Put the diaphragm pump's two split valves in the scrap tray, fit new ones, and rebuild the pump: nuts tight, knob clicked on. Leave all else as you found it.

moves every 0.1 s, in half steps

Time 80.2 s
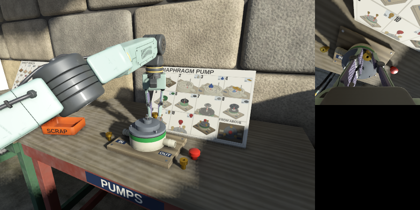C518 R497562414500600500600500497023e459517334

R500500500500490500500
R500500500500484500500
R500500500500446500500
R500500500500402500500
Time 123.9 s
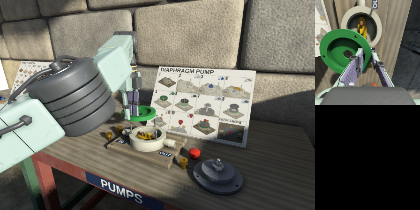C518 R473560406500600499455499411022e469518316

R442528595
R442534595
R441540596
R441542596
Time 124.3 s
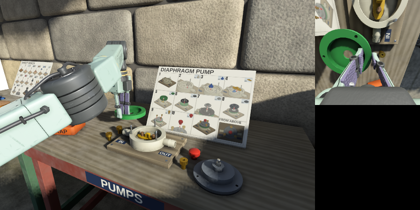C518 R461567426500600499455499411022e461522335

R444546590
R449552584
R461558567
R477560542
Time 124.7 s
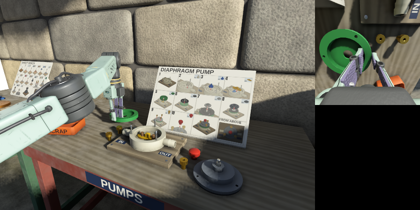C518 R451578441500600499455499411022e448529352

R491550517
R499530506503500500500
R501518502
R500512500
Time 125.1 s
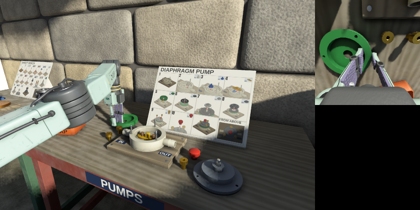C518 R451585443500600500455500411022e448533353

R500508500
R502504499
hold
hold
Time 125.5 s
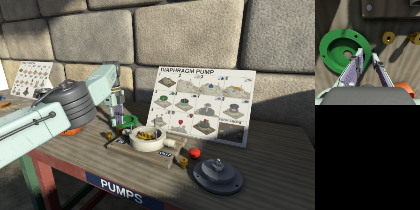C518 R451586443500600500455500411022e448534353

hold
R500500500500500500514
hold
hold
hold
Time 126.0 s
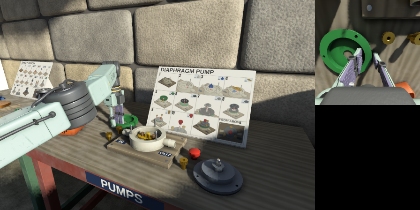C518 R451586443500600500455500411033e448534353

hold
hold
R500494500
R500484500
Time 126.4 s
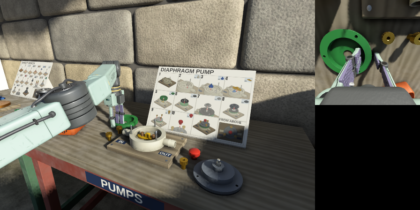C518 R451585443500600500455500411036e448533353

R507466492
R521448478
R542442456
R561456436
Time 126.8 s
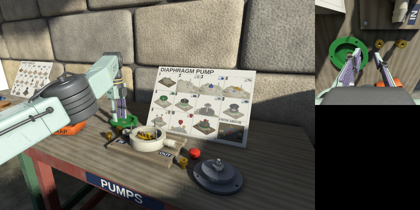C518 R457575436501600500455500411036e451529349

R576472422
R579480419
R579484416
R579486416
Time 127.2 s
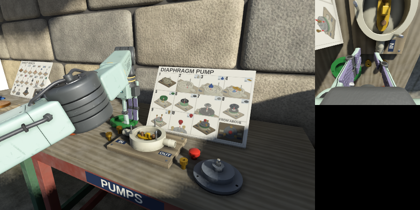C518 R473571419500600500455501411036e464525332

R579490416
R577494420
R566502432
R548516449
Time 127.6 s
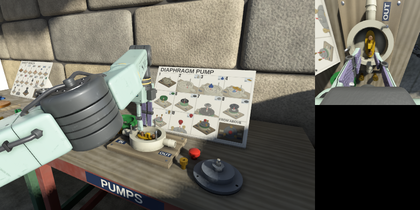C518 R487570404500600500455500411036e472524317

R529526469
R513530487
R503526498
R498520501
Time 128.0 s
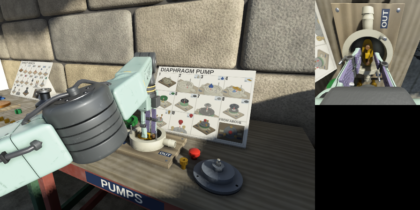C518 R490576401500600500455500411036e474526313

R500514500
hold
hold
hold
R500500500500500500474
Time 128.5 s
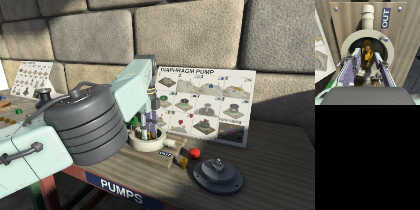C518 R490577401500600500455500411036e474527312

hold
hold
hold
hold
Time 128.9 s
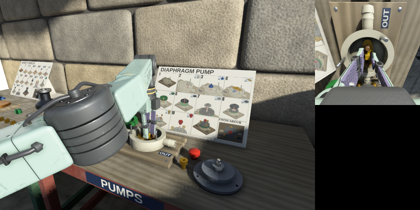C518 R490577401500600500455500411014e474527312

hold
hold
R500500500500500500496
R500498500
R500488500
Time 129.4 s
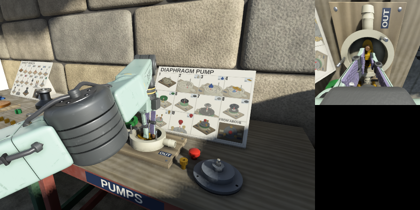C518 R490577401500600500455500411014e474527312

R500478500
R498472501
R498470501
R496454501
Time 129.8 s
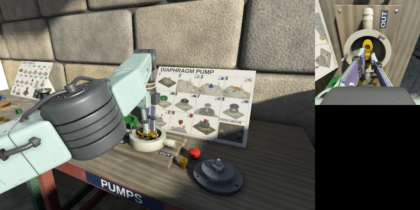C518 R490572401500600500455500411013e473525313

R492436503
R479430509
R462436520
R434460532
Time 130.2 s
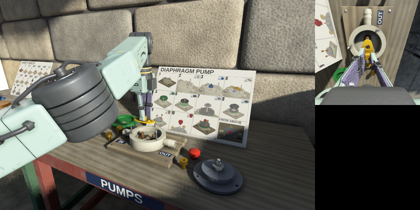C518 R486559403500600500455500411013e470519316

R412482544e475480536
R399504550
R399518550
R402534547
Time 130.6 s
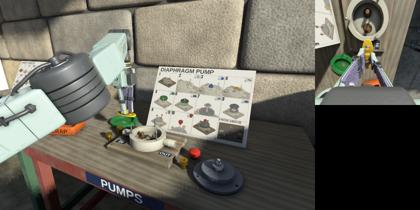C518 R466558413501600500455500411013e465517325

R405542548
R407546546
R407550546
R420562541
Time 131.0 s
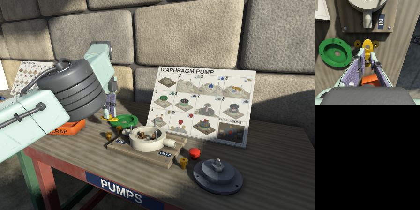C518 R447568423500600499455500411013e460520334

R438570531
R459570520
R482558509
R494538502
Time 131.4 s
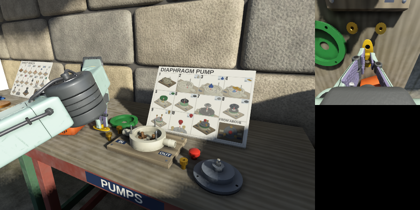C518 R438581427500600500455500411013e459526340

R500524500
R502514499
R502512499
R500508500
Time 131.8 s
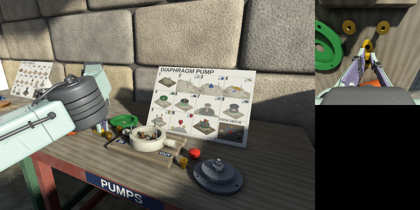C518 R438586427500600500455500411013e460528340

hold
hold
hold
R500500500500500500510
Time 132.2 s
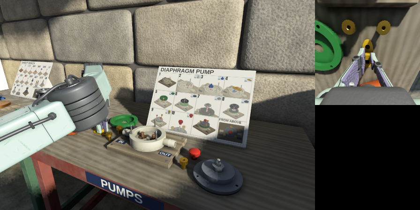C518 R438586427500600500455500411014e460528340

R500500500500500500508
hold
hold
R500492500
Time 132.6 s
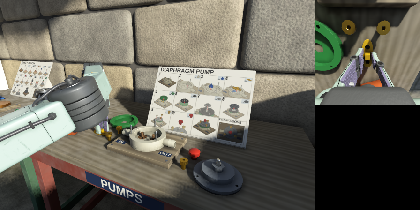C518 R438586427500600500455500411022e460528340

R500478500
R508456497500504500500
R524432488500514500500
R548424477500520500500
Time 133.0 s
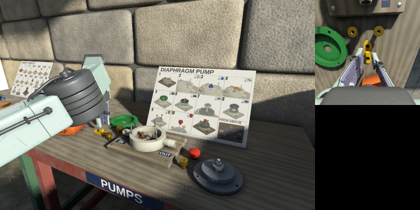C518 R441576426500600500450500414022e459524338

R571436464500524500500
R589452455500524500500
R595462452500522500500
R595466452500520500500
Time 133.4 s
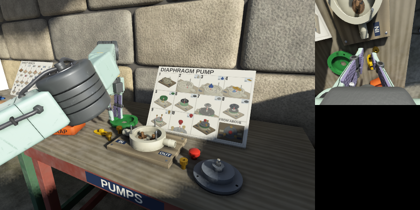C518 R459565417500600501436500423022e464519328

R597468451500520500500
R595474452498522501500
R592482455498520501500
R575502463499518498500
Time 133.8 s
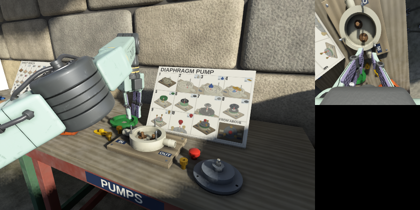C518 R478561407499600500426500433022e468517319

R556524474499516498500
R536548484499514498500
R518564491500514500500
R508562497500510500500
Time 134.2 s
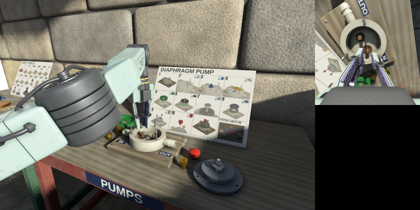C518 R484571403499600500419500441022e471521315

R502544499500506500500
R500530500
R500520500
R500514500
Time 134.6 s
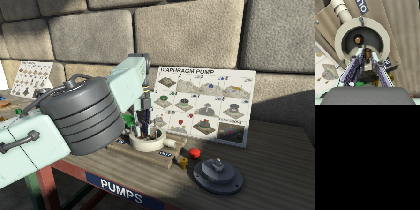C518 R484577403500600500418500443022e473524314

hold
hold
hold
R500500500500500500487
hold
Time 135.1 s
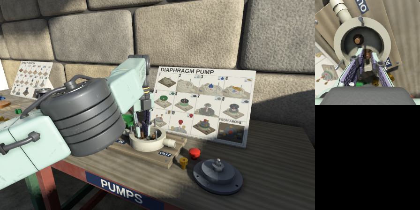C518 R484578403500600500418500443021e473525314

hold
hold
hold
hold
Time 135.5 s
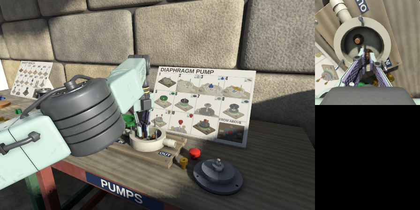C518 R484578403500600500418500442010e473525314

R500494500
R500482500500500500497
R500468500
R500458500
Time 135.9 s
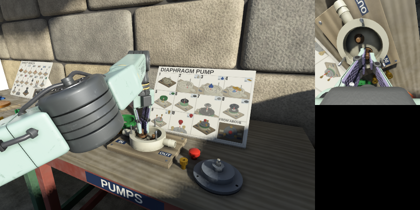C518 R484573403500600500418500443010e472523314

R494444502500494500500
R484426505500486500500
R469424512500482500500
R455444518500484500500e477468519
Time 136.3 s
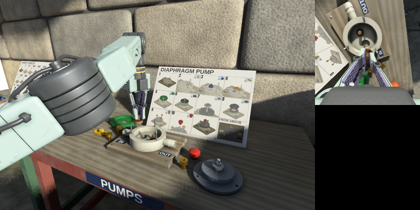C518 R480559405500600500424500435009e469517317

R444476519499484498500
R430496525499484498500
R414508530500482500500
R401512536501478502500
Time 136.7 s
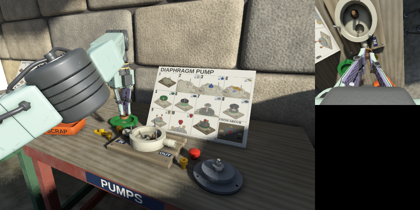C518 R464558411500600500432500426009e466515321

R392514538500476500500
R389514540500476500500
R389514540500476500500
R390514539501476502500
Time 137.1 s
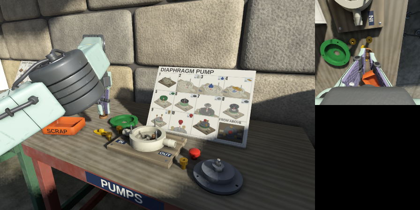C518 R442561419500600500446500416009e461515330

R386514540501476502500
R386514540500476500500
R390512539500476500500
R390512539500476500500
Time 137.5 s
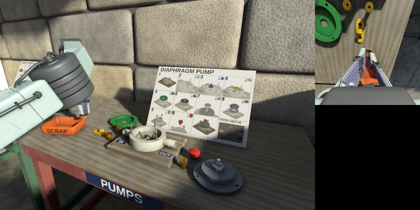C518 R418564427500600500462500407009e451517343

R390514539501476502500
R386514540501476502500
R395514538501478502500
R402516535500478500500
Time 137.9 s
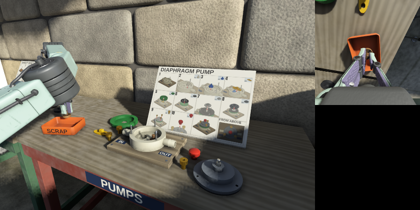C518 R396567436500600500478500402009e438520355

R420522528500480500500
R451526519500484500500
R475520510501490502500
R491512505
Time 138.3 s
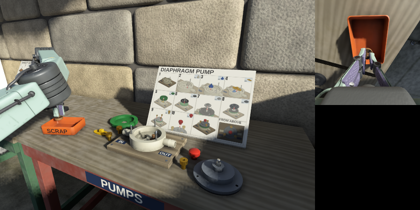C518 R386571439500600499488499401009e429523361

hold
hold
hold
R502518493
